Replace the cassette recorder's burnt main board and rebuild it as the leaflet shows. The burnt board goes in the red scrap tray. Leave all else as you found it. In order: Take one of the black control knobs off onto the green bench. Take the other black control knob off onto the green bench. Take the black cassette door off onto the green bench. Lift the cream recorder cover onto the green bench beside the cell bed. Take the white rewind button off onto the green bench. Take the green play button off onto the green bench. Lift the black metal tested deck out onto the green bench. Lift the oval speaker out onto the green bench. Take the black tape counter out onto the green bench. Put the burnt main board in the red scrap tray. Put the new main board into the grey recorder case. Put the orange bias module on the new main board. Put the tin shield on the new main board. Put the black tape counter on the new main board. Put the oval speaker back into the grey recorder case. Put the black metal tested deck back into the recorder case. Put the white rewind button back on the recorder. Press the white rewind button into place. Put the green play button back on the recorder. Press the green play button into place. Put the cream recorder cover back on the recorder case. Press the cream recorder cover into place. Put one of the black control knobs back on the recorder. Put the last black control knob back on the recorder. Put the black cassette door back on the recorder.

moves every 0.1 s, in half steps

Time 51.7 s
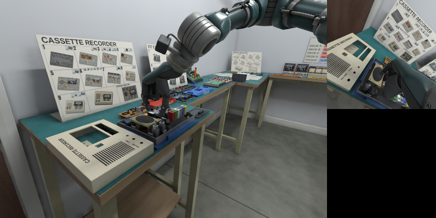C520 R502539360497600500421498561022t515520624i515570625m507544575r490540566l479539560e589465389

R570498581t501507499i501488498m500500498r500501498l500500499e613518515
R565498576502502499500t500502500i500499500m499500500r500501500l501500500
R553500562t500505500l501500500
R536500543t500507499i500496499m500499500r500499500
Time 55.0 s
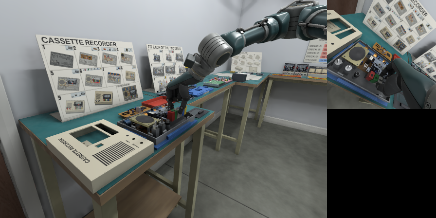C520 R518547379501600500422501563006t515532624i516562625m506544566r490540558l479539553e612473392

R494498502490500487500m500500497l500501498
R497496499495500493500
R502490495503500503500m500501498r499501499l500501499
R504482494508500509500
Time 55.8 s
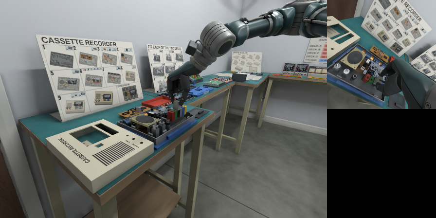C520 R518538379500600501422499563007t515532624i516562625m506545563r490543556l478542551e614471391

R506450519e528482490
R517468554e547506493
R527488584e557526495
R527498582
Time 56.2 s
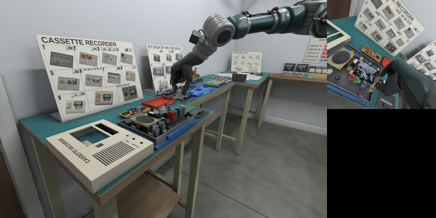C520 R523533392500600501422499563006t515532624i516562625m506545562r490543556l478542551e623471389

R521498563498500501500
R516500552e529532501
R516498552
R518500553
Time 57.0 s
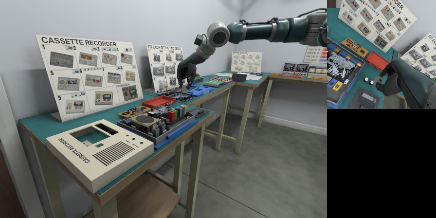C520 R530533417500600500422500563006t515532624i516562625m506545562r490543556l478542551e632479388

R524530577
R518556553e499514503
R508576523e493516505
R502576504e494530507
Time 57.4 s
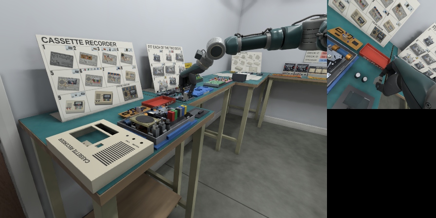C520 R533547427500600500422500563006t515532624i516562625m506545562r490543556l478542551e632482389

R501566497
R501548497
R498530496
R498514496
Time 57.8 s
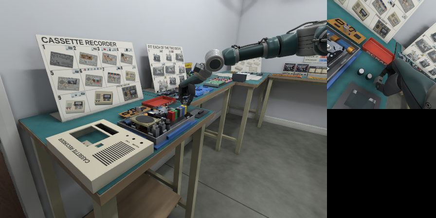C520 R533556427500600500422500562006t515532624i516562625m506545562r490543556l478542551e631486390

hold
R501500497
hold
Rt501511497i501490497
Rt500503499i500497499
Rt500499500i500501500
Rt500499500i500501500
Rt500498500i500502500
Rt500498500i500502500
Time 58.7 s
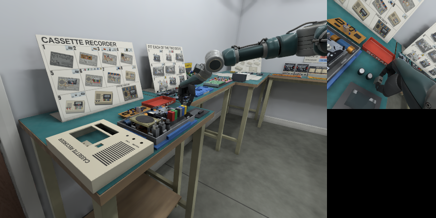C520 R533556427500600500422500563010t515529624i515564625m506545562r490543556l478542551e631486390

Rt500496500i500504500
Ri500503500m500500502r500499502l500499501
Rm500499507r500497503l501498505
Ri500501500m500499509r500498506l500499504
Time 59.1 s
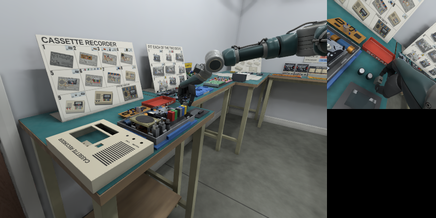C520 R533556427500600500422500563015t515526624i515568625m506544567r490541558l478540554e631486390

R499492498m500499506r500499504l501498504
R499470498m500501503l501499504
R499446494m500500502r500500502l501499504
R495426478m500500502r500500502
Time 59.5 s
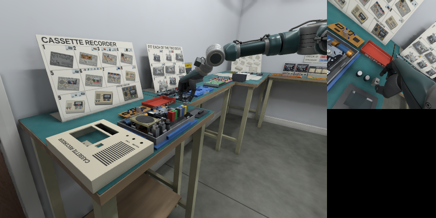C520 R533549427500600500422500563015t515526624i515568625m506544572r490540563l479539558e632485389

R487422460m500500502r500500502
R477446431m500500502r500500502e493480499
R469476409r500500502e486480502
R467494397r500500502
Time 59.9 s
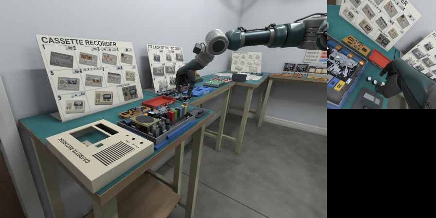C520 R529539414500600500422499563015t515526624i515568625m506543574r490540565l479539559e631482389

R466498395
R466500395
R467500397e451476508
R467500399501500497500e440474508
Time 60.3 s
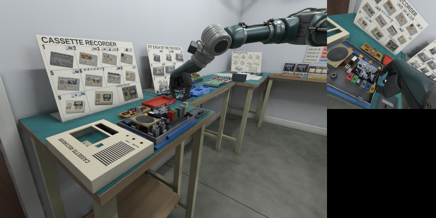C520 R521539390500600501422499563015t515526624i515568625m506543574r490540566l479539559e623478391

R470500404e440480508
R476500423500500500500e450484504
R484498448e466490502
R493498473
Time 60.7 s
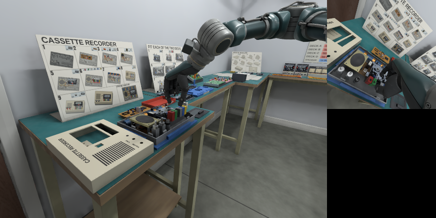C520 R516539376500600501422499563015t515526624i515568625m506543574r490540566l479539559e612474392

hold
hold
R499502498
R499516498
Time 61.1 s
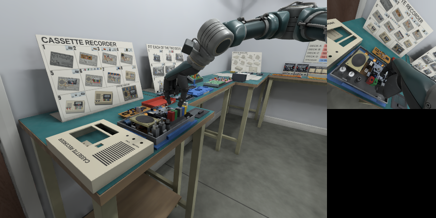C520 R516540376500600501422499563015t515526624i515568625m506543574r490540566l479539559e611474392

R499530498
R499534498
R499528498498500501500
R501516497
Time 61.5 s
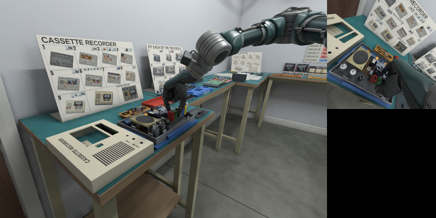C520 R516546376500600500422500563015t515526624i515568625m506543574r490540566l479539559e610477393

R501504497500500500500
hold
Rt500503500i499498500
Rt500505500i500495500
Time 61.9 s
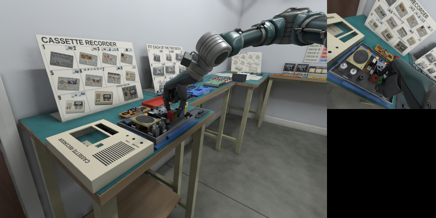C520 R516546376500600500422500563013t515527624i515568625m506543574r490540566l479539559e610478393

hold
Rt500504500i500495500
Rt500501500i500495500
Rt500499500i500495500
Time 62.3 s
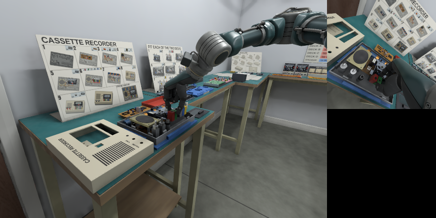C520 R516546376500600500422500563009t515529625i515562626m506543574r490540566l479539559e610477393

Rt501506498i501495498m500500499
Rt501513496i501490496m500500497r500500497l500501498
Rt502518495i503486495l501500497
Ri502486495m500500497r500500497l501500497
Rt501515495m500500497r500500497l501501498
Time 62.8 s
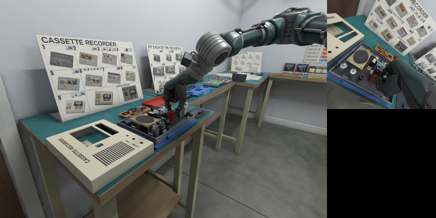C520 R516546376500600500422500563006t515531624i516562625m507543572r490540563l479539557e610478393

Rm500500497r500500497l500500498
Rm500500497r500500497l500500498
R499500498499500498500
R497500499494500492500m500500497r500501497l500501498
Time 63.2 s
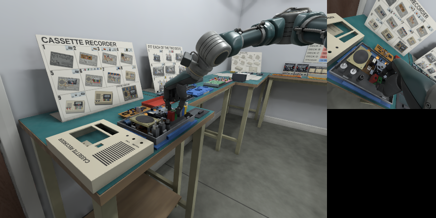C520 R516547376500600500422500563006t515531624i515561625m507544568r490540560l479539554e609477393

R494498502490500487500
R496496502495500493500m500500497l500501498
R501492497501500502500m500500497r499501498
R507484495506500508500
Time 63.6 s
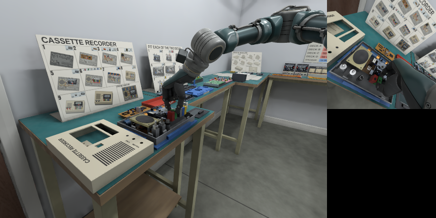C520 R515546376505600496422506563006t515531624i515561625m507544564r490541557l479541552e608476393

R507476495508500509500m500501499r500501499l500501499e518492497
R503468497507500506500
R502460499
R503454507
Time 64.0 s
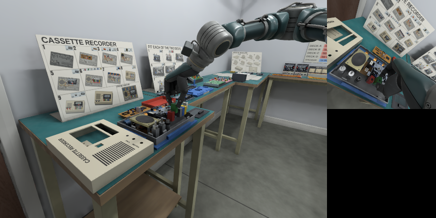C520 R516541376500600500422500563007t515531624i515561625m507545563r490542556l478541551e611474392

R509452520
R521468554
R534488583e571520493
R541500600e572524491
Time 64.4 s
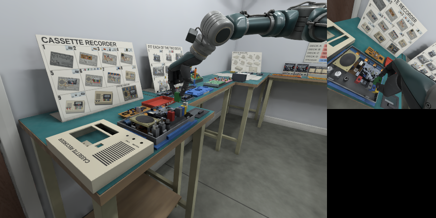C520 R520533387501600500422500563007t515531624i515561625m507545563r490542556l478542551e621475391

R540498603501500502500e561526489
R540498603e552524489
R540500603
R540498603500498500500
